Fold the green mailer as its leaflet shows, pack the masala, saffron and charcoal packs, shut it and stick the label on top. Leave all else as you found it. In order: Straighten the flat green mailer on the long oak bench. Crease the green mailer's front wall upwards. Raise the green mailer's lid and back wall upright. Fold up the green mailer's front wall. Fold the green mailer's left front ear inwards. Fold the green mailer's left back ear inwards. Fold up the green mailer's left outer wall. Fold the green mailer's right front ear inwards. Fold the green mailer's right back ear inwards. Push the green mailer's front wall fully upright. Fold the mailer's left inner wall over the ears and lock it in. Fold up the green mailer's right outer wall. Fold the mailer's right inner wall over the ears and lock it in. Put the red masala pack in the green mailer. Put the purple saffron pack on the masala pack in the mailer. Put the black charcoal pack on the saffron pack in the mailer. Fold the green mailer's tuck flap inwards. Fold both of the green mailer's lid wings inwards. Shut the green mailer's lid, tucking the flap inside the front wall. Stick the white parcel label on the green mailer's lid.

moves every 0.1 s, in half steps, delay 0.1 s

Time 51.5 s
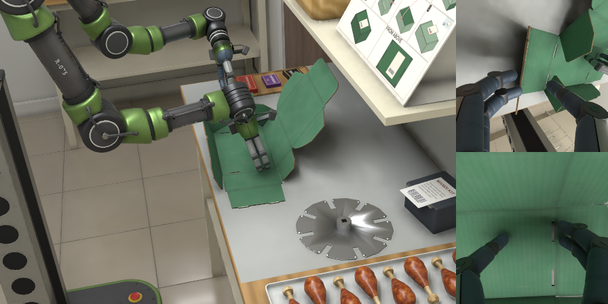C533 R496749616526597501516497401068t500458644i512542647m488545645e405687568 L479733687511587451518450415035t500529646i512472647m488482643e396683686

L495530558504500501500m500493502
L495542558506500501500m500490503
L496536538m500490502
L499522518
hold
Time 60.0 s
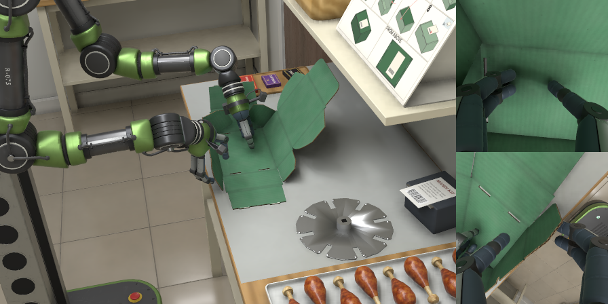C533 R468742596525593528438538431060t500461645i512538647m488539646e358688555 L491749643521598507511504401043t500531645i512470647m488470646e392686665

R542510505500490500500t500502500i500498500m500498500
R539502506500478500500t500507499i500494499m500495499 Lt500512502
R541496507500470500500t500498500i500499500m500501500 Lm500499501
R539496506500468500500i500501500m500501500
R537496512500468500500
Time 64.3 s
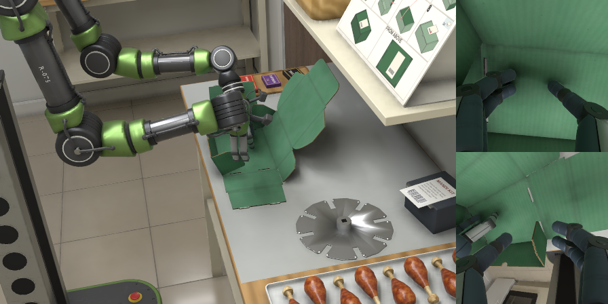C533 R486729601506594534485535407055t500464645i512535647m488535647e395690559 L491749643521598506511504401044t500531645i512470647m488470647e392686665

hold
Lt500518502
hold
R504504501
Lm500489502
Lt500519502
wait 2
R518512466502510500500t500508500i500492500m500492500
R533520432504518501500t500512500i500488500m500488500 Lm500488502
R549528413506524499500t500512500i500488500m500488500
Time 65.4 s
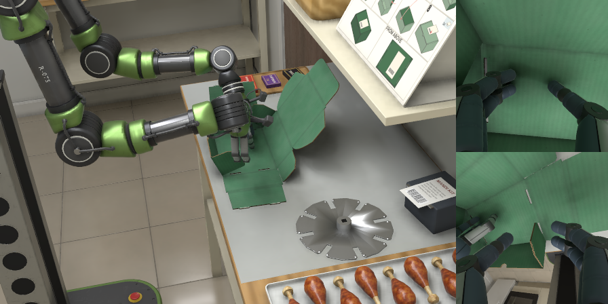C533 R488730596508593535481535408043t500470645i512530647m488530647e395690559 L491749643521598506511504401044t500531645i512470647m488470647e392686665

R563530415506524499500t500504499i500497499m500497499 Lt500520502
R581530440509522497500t500513496i500490497m500490497
R599530467509518497500t500503499i500497499m500497499
R609528489511514496500t500511497i500491498m500491498 Lm500488502
R613526502511512496500t500496503i500502502m500502502 Lm500487502
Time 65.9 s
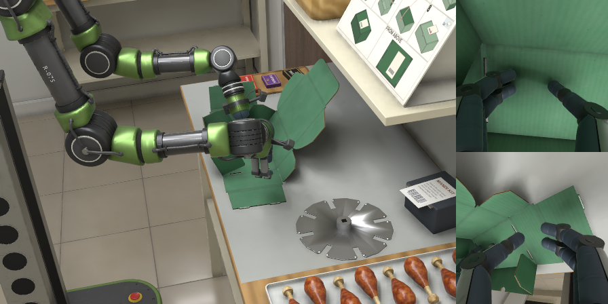C533 R505736585514591539469542415021t500482643i512520645m488519645e406687556 L491749643521598506511504401044t500531645i512470647m488470647e392686665

R612526508t500503500i500498500m500498500
R607528514t500494503i500504502m500504502
R578542517t500496501 Lt500521502
R541554519
R503550521i500501500
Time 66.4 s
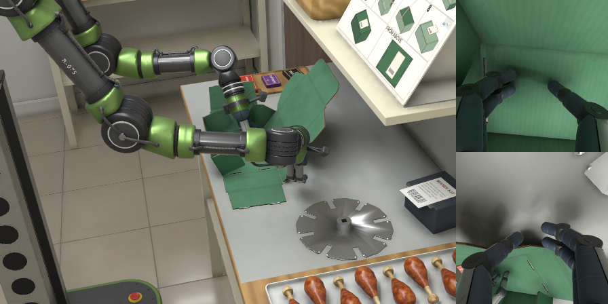C533 R523743588517589542467545417026t500478645i512522647m488521647e426679555 L491749642521598506511504401044t500531645i512470647m488470647e392686665

R476532522t500499500
R459500518
R448476510
R437468502500504500500
R427476500498506502500
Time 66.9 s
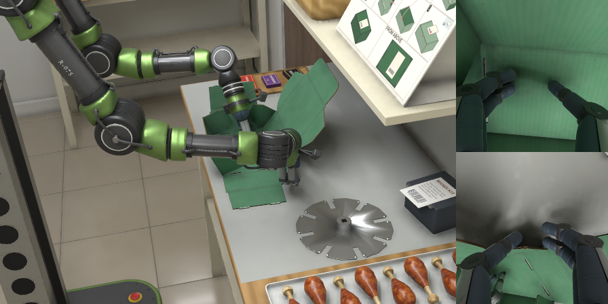C533 R515743590518589541466545417027t500477645i512522647m488522647e415684557 L491749642521598506511504401044t500531646i512470647m488470647e392686665

R425488510496510501500
R429500523495510503500 Lt500522502
R441506539495510503500
R451508553495510503500
R465508563495510503500 Lt500522501
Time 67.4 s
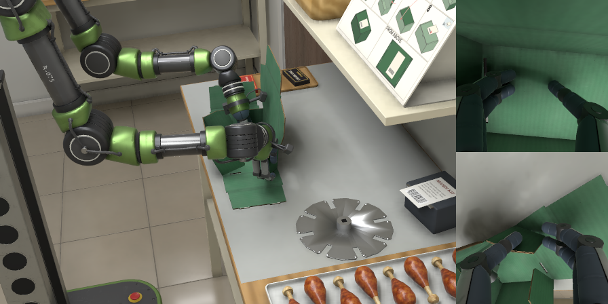C533 R501741594519591538460542419027t500478645i512522647m488522647e400689558 L491749643521598506511504401045t500531646i512470647m488469647e392686665

R479510567495510503500t500499501
R495512568496508501500
R507516566498508502500t500498501
R521518560498508502500 Lt500520501
R528520551498508502500
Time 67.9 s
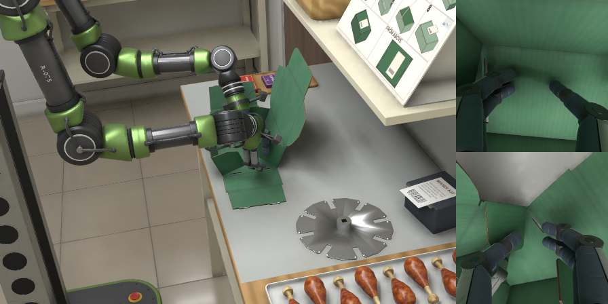C533 R498743608520592534454539420028t500477646i512522647m488522647e395690561 L491749643521598506511504401047t500533646i512470647m488469647e392686665

R532522540498506502500 Lt500519502
R532522529t500499500
R523516518 Lt500518502m500489502
hold
Rt500498500
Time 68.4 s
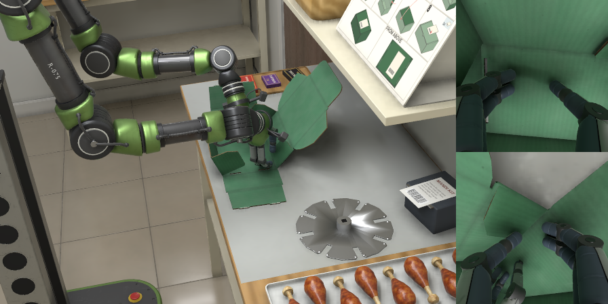C533 R503747615520593532451538421027t500477646i512522647m488522647e401688563 L491749643521598506511504401047t500533646i512470647m488468647e392686665

Lt500517502m500490502
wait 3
Lt500516502m500491502
hold
R501502496
R487492482500498500500
R472480461502496500500 Lt500515502m500492502
R468476438504492499500
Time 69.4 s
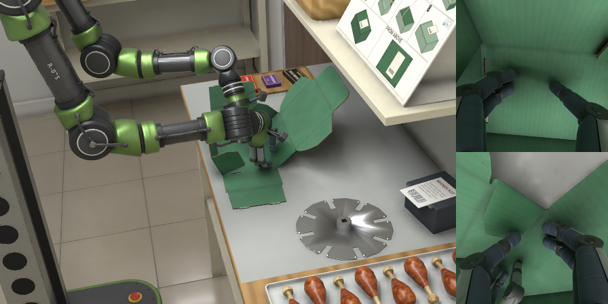C533 R502746614521592532452538421029t500476645i512522647m488522647e400689563 L491749643521598506511504401047t500533646i512470647m488468647e392686665

R472478422504490499500
R479492418504492499500t500501500 Lt500514501
R481500418
R481492408500490500500 Lm500493501
R482478400500484500500
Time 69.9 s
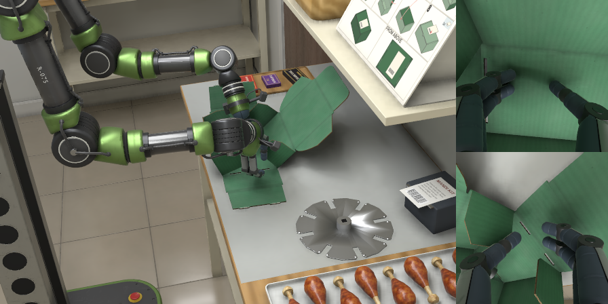C533 R495742596520591536457541420028t500477645i512522647m488522647e392690559 L491749643521598507511504401047t500533645i512470647m488468647e392686665

R488478423500484500500 Lt500514502m500494502
R495488457 Lt500502501i500502500m500500501
Lt500495499i500505499m500504499
Lt500491498i500507498m500508499
Li500506499
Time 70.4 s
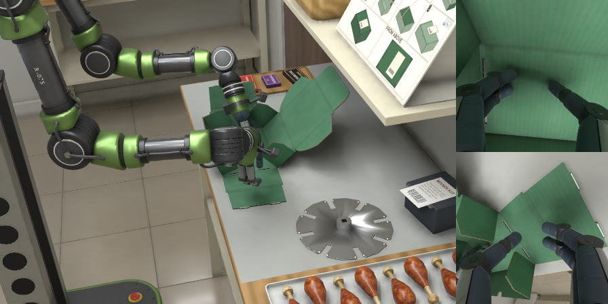C533 R493739586517591537463541417028t500477645i512522647m488522647e392690557 L491749642521598507511504401044t500531644i512472646m488466646e392686664

Lt500492499
Li500503500m500512500
Li500501500
R501500506 Lt500494500m500511500
Lt500496501i500498500m500510500
Lt500497501i500497500m500509500
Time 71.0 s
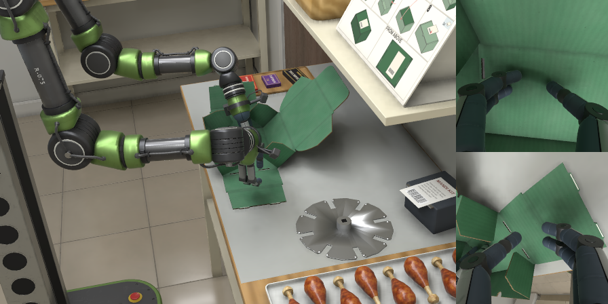C533 R493739586517591537463541417028t500477645i512522647m488522647e392690557 L491749642521598508511505401040t500529643i512478645m488465645e393686664

Lt500498501m500508500
Lt500499501i500497500
hold
Lt500497501i500500501
R507494509494494499500t500502500i500499500m500498500 L495532507502500498500t500496500i500502500m500509500
R516482527482482497500t500507498i500495499m500494498 L493532507505500493500t500495500m500510500
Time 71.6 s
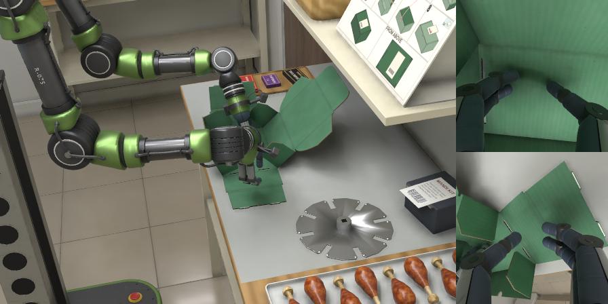C533 R493739586517591537463541417028t500477645i512522647m488522647e392690558 L491749642521598507511505401042t500529643i512474646m488466645e392686664

R526470541475472494500t500502499i500498499m500497499 L493532507506500489500
R530464552469468493500t500507498i500494498m500494498 L493532507507502485500m500509500
R532462554467466493500t500498501i500501501m500502501 L493532507507502485500t500496501
R532460554467466493500 L493532507507502485500t500497501i500499500
R532462554467464493500 L495532507507502485500
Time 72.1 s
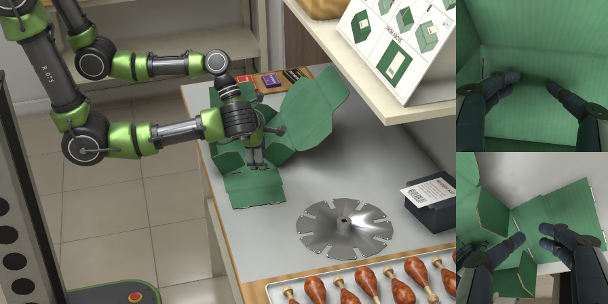C533 R498733594516596522483524405019t500482644i512518646m488518646e402688560 L491749642531595510511507401041t500528643i512476645m488466645e386688664

R532462554467464493500 L495532507509502485500t500498501m500507501
R535478556471468493500 L494532509508502487500i500499500
R543504562475472494500 L496532510
R542532553481480495500 Lt500499501i500499500
R533552536
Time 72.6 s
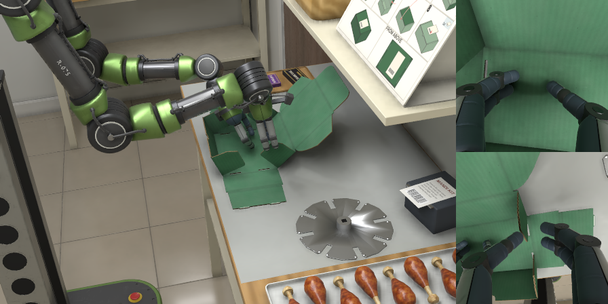C533 R505728605518598504507503400023t500479645i512520647m488520647e415684567 L490749642540591512511509401041t500529644i512474646m488467646e381689665

R521560518 Li500499500
R515556507500498500500 L499532508t500498501
R510542502 Lt500497501i500501500m500506500
R506524501 Lt500496501
Lm500507500
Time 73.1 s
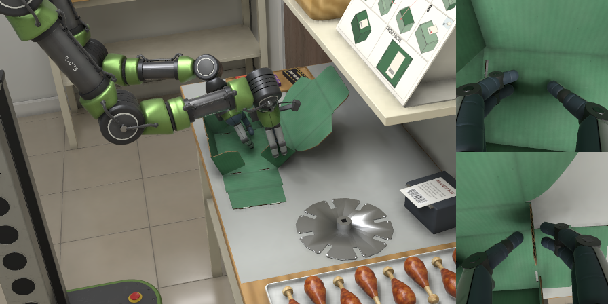C533 R509739608518598502511500401023t500479645i512520647m488520647e418683568 L490749642541591512511509401041t500529643i512474646m488467645e381689665

hold
Lm500506500
Lt500498501i500499501
Lm500505501
Lt500499501i500498500
R504502501
Lt500500501m500504501
Lt500499501
R502502500 Lt500498501i500501500m500505500
Lt500496501i500502500m500506500
Lm500507500
hold
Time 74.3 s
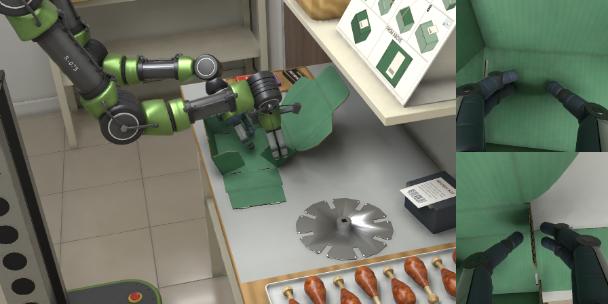C533 R509739608519598502511500401023t500479645i512520647m488520647e418683568 L491749642541591512510508401041t500529644i512474646m488467646e381689665

Rt500504500i500495500m500496500 Lt500497501m500506500
Rm500495500 Lt500498501i500499500
Rt500504500i500494500m500495500 Lt500499501m500505500
Rt500504500i500494500m500495500 Lt500500501i500498500
Rt500504500i500494500m500495500
Rt500504500i500494500m500495500 Lt500499501
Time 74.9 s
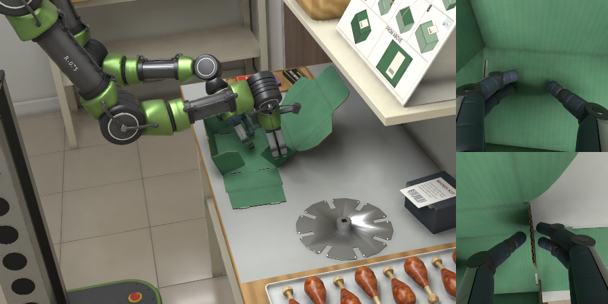C533 R509739608519598502511500401013t500484645i512514647m488515647e418683568 L491749642541591512510508401041t500529644i512473646m488467645e381689665

Rt500504500i500494500m500495500 Lt500497501i500501500m500506501
Rt500504500i500494500m500495500 Lt500495501i500503500m500507501
Rt500504500m500494499 Lt500495500m500508500
Rt500502500i500499499m500495500
Rt500510495i500491495m500493496 Lt500497501i500499500m500507500
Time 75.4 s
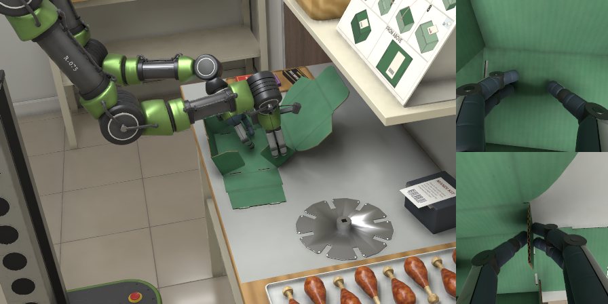C533 R509739608519598502511500401001t500489646i512507648m488507647e418683568 L491749642541591512510509401041t500529644i512475646m488467646e381689665

Rt500520489i500482491m500486492 Lt500499501i500498500m500505500
Rt500527483i500477487m500480488 Li500497501m500504501
Rt500525484 Lt500500502
Ri500477488
Rt500524485 Li500499500
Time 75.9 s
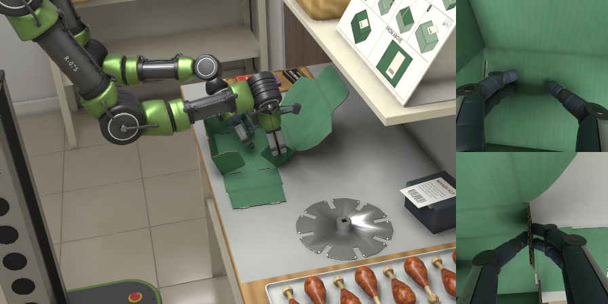C533 R509739608519598502510500401000t500492644i512506646m488506646e418683568 L491749642541591512510508401042t500528644i512472647m488467646e381689665

hold
Lt500501502
R502500502500500498500 Li500499500m500503501
R493502503502500488500 Lt500502502
R484502501502500478500 Li500499500
R478502500503500472500 Li500499500
R476504500503500472500
R478504500505500472500
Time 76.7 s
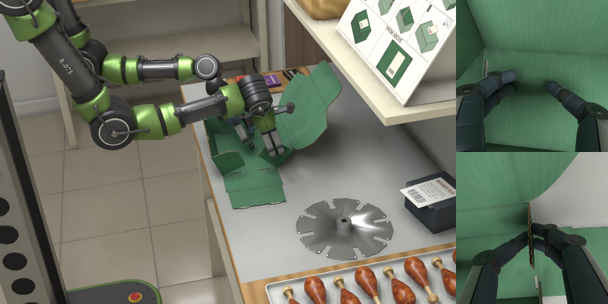C533 R507739608529596502510499401000t500492644i512506646m488506646e410686567 L491749642541591512510508401042t500529644i512471647m488468646e381689665

R478506500504500474500
R480508501502500474500 Lt500502501
R478510500502498474500
R478510500502498474500
R478512500504498476500 Lt500500502i500501500m500504501
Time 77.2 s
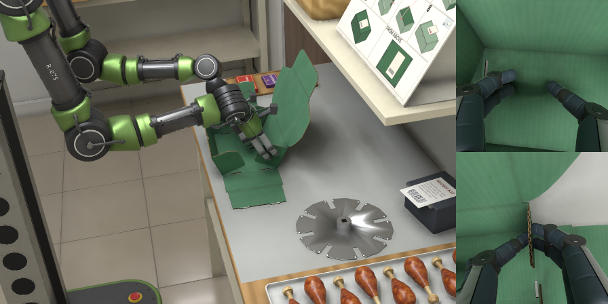C533 R503740607550587505510500401000t500492644i512506646m488506646e394690562 L491749642541591512510509401042t500529644i512471647m488468645e381689665

R478514500504500476500 Lt500498501i500503499m500505500
R478516500502500476500 Lt500497501m500506500
R478518500502500476500
R480520501502498478500 Lt500498501m500506500
R484522501503498484500 Lt500499501m500505500
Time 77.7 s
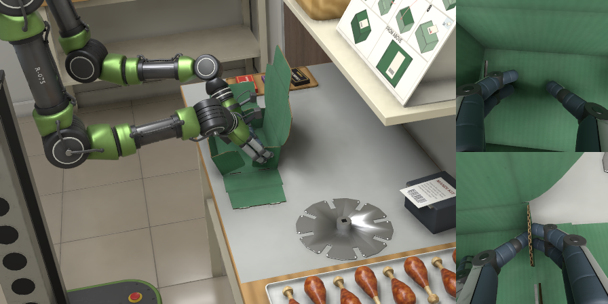C533 R500741607564576506510500400000t500492644i512505646m488506646e385691560 L491749642541591512510509401041t500528644i512473646m488468645e381689665

R489526502 Li500499500
R493528503 Lt500500501
R495530503 Lm500505501
Rt500523486m500479488
R500526502 Lt500498501
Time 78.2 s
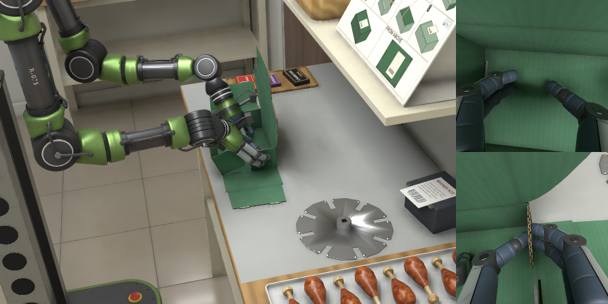C533 R498743607571570508510500401000t500492643i512506646m488506646e380691558 L491749642541590512510509401041t500529644i512473646m488468645e382689665

Li500501500m500505500
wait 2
L499500508502500502500
L497466508502500498500t500499501
L489424502506500491500i500499501
L481388495507502481500t500504501i500496501m500498501
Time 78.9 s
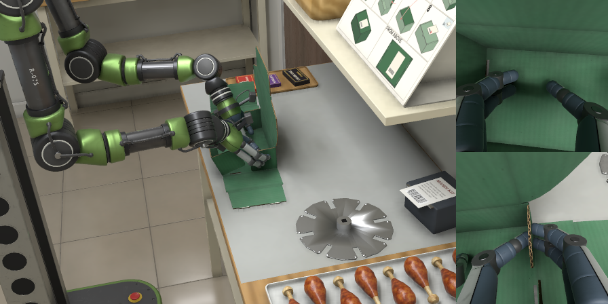C533 R498743607571570508510501401000t500492643i512506646m488506646e380691558 L490748642541591513510509401038t500528644i512473646m488471646e381689665

L454386484504506474500t500504501
L446412481500506474500
L460450487
hold
hold
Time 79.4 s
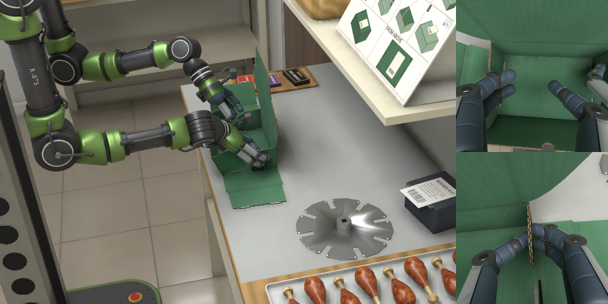C533 R498743607571570508510500401000t500492643i512506646m488506646e380691558 L483728640555583513509510401044t500531645i512470647m488470647e367691666

hold
R502502500500500500500
hold
hold
hold
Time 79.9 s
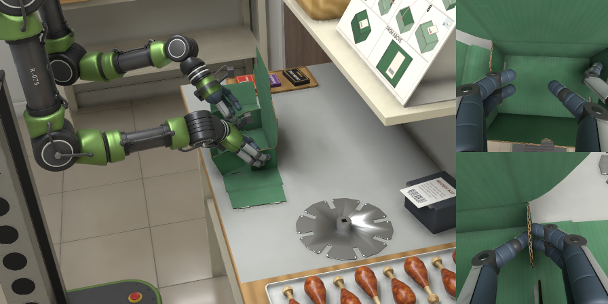C533 R499743607572569507510500400000t500492643i512506646m488506646e380691558 L482727640555582513509509401044t500531645i512470647m488470647e366691667

hold
R494518501499498506500 L490490498500502498500
R492530501498498510500 L477482494499504494500
R492530501 L442480482495508483500
R494528501 L408482469490512472500
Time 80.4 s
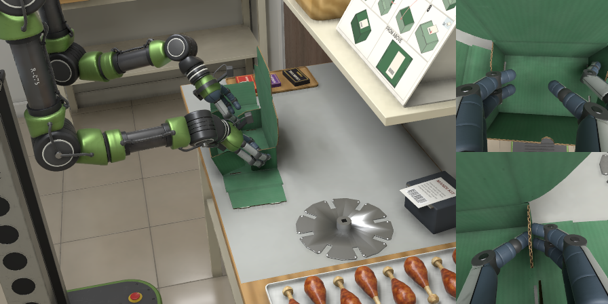C533 R498743607571570508510500401000t500492643i512506646m488506646e380691558 L481726639556582512508509401044t500531645i512470647m488470647e365691667

L387490459487516466500
L386500455488520462500
L401528447490520460500
L420558442492520460500
R494528501499498508500 L454588446495516467500
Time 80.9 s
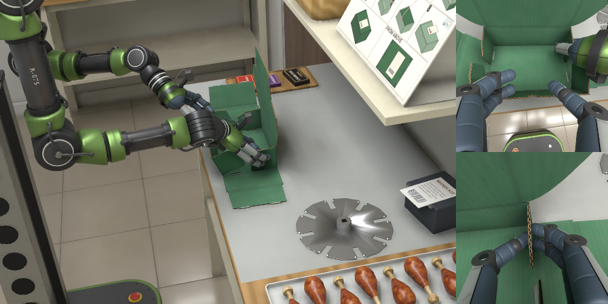C533 R498743607571570507510500401000t500492643i512506646m488506646e380691558 L459726629577564497496501400045t500531645i512470647m488470647e335686678

L485600453498510477500
L517578472500506488500
L536544488
L543516499
R494528501499498504500 L538508502
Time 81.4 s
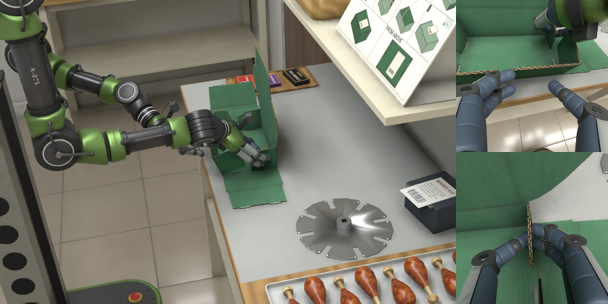C533 R498743607571570508510500401000t500492643i512506646m488506646e381691558 L458740622585553492490501400046t500531645i512468647m488470647e339687678

R492528501499498492500 L530502503
R492530501502498476500 L520502503i500501500
R491530503504498466500
R492528501504498464500
R498524502504500466500t500524486m500480489 L508500499
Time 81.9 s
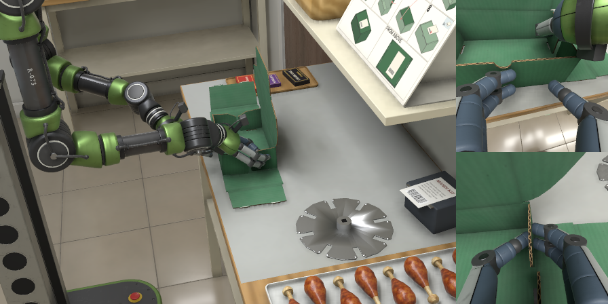C533 R498743607579560509511500401000t500492643i512506646m488506645e377691557 L462741622584553492490500401044t500531645i512470646m488470647e341688677

R502520502503500470500 L506498501i500500501
R504518503501500480500 L493494507
L477484517
L464456533
L460424546498500502500
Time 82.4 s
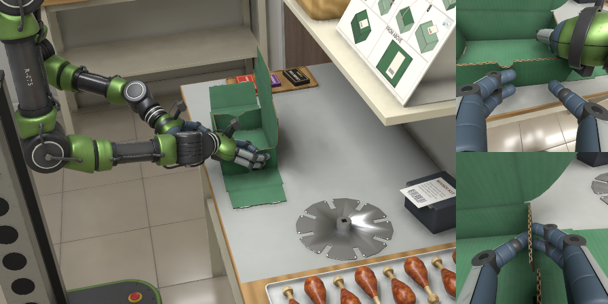C533 R499743607588546509511498401000t500492643i512506647m488506644e375691556 L461740623584553492490500401045t500531645i512470647m488470647e339687677

L470410570497498508500
L483416590493498517500
L498432609492496525500
L509446621489496531500
L516454626489496533500
